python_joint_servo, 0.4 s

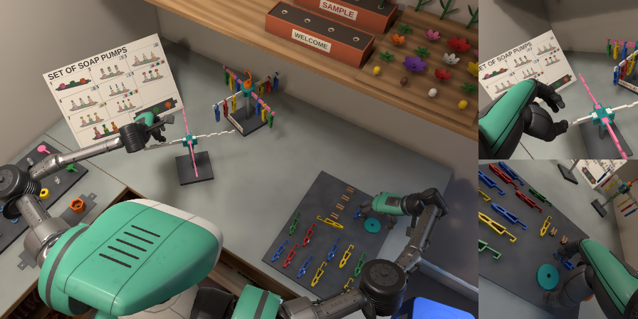R joints 103 54 -109 40 142 -82 -100, 575 -449 47, 0 0 -100, 21 98 0, 62, tips 15 8 124, 24 85 126, 6 85 125, -10 40 65, -22 39 60. L joints 97 70 -70 127 52 -89 98, 539 253 226, 31 -18 -93, -76 -64 -12, 20, tips 14 -29 124, 23 -65 125, 7 -64 125, -10 -40 66, -21 -39 60. Torso joints 179. Base. Camera -103 -246 1181, 54 20 -82, 35 -94 0
right.servo_j([1.790, 0.945, -1.908, 0.705, 2.481, -1.436, -1.737])
right.gripper.move(0.062)
right.move_thumb(0.015, 0.008, 0.124)
right.move_index(0.024, 0.085, 0.126)
right.move_middle(0.006, 0.085, 0.125)
right.move_ring(-0.010, 0.040, 0.065)
right.move_little(-0.022, 0.039, 0.060)
left.servo_j([1.697, 1.217, -1.220, 2.212, 0.907, -1.561, 1.712])
left.gripper.move(0.020)
left.move_thumb(0.014, -0.029, 0.124)
left.move_index(0.023, -0.065, 0.125)
left.move_middle(0.007, -0.064, 0.125)
left.move_ring(-0.010, -0.040, 0.066)
left.move_little(-0.021, -0.039, 0.060)
torso.move(0.179)
base.move(0.000, 0.000, 0.000)

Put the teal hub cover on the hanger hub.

right.servo_j([1.780, 0.940, -1.904, 0.697, 2.483, -1.435, -1.742])
left.move_index(0.023, -0.065, 0.126)
left.move_middle(0.007, -0.065, 0.125)
